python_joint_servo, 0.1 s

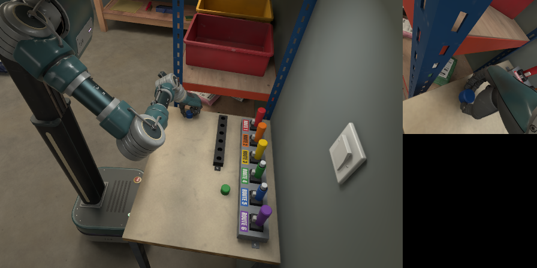R joints 50 20 -96 101 14 -62 68, 426 114 19, 0 0 -100, 87 50 0, 27, tips 15 24 125, 24 65 126, 6 66 126, -10 40 66, -21 39 59. Torso joints 815. Base. Camera 442 -678 786, 4 66 -75, 100 2 7
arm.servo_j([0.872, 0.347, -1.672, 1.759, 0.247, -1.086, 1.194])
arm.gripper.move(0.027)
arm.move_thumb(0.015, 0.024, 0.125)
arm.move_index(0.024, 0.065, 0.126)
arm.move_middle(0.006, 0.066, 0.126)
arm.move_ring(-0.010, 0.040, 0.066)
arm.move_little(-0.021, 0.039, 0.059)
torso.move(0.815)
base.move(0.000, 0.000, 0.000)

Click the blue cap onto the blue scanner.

arm.servo_j([0.872, 0.348, -1.672, 1.762, 0.247, -1.087, 1.194])
arm.gripper.move(0.011)
arm.move_thumb(0.015, 0.029, 0.124)
arm.move_index(0.024, 0.063, 0.126)
arm.move_middle(0.006, 0.064, 0.125)
